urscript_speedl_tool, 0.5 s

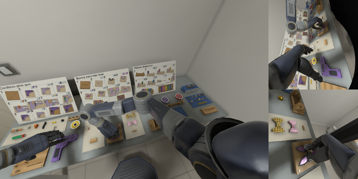R -138 634 205, 0 100 0, 89 0 -45, 16, tips 15 31 124, 23 62 125, 7 63 125, -10 40 66, -22 39 59. L -412 509 94, -23 95 21, -75 -4 -66, 96, tips 15 12 123, 21 -106 124, 4 -106 125, -13 -107 122, -28 -104 102. Base. Camera 688, 0 73 69, 100 0 0

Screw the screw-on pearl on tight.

speedl(in_tool([0.000, 0.000, 0.000, 0.00, 0.00, 0.00]), a=5) # right
rq_move(238) # right
set_thumb([0.000, 0.011, 0.000]) # right
set_index([0.000, -0.010, -0.001]) # right
set_middle([0.000, -0.008, 0.000]) # right
set_ring([0.000, 0.000, 0.000]) # right
set_little([0.000, 0.000, 0.000]) # right
speedl(in_tool([0.000, 0.000, 0.000, 0.00, 0.00, 0.00]), a=5) # left
rq_move(0) # left
set_thumb([0.000, 0.000, 0.000]) # left
set_index([0.000, 0.000, 0.000]) # left
set_middle([0.000, 0.000, 0.000]) # left
set_ring([0.000, 0.000, 0.000]) # left
set_little([0.000, 0.000, 0.000]) # left
set_base([0.000, 0.000, 0.000])
